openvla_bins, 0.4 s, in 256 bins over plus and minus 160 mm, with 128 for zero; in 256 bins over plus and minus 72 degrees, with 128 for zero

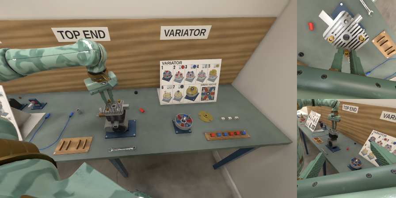R 333 100 201, -77 -36 53, 56 -78 28, 110. L -185 3 482, -1 71 71, -81 41 -41, 17. Base. Camera 564, 0 -71 -70

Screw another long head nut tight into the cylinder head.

128 128 128 128 128 128 255 128 128 128 127 167 167 0 128 128 128
